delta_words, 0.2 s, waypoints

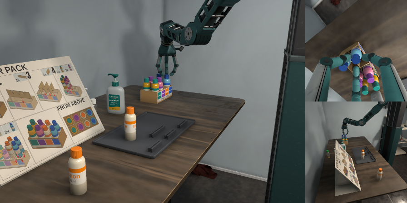R 78 272 1511, 2 100 2, 0 2 -100, 33, tips 0 -25 153, 22 13 152, -22 13 152. Base. Camera 398, 0 27 96, 100 -1 0

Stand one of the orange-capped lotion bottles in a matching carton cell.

R left 6 up 17 near 20 tipaway 0 open 4t500497500i502501500m498501500 B500500500
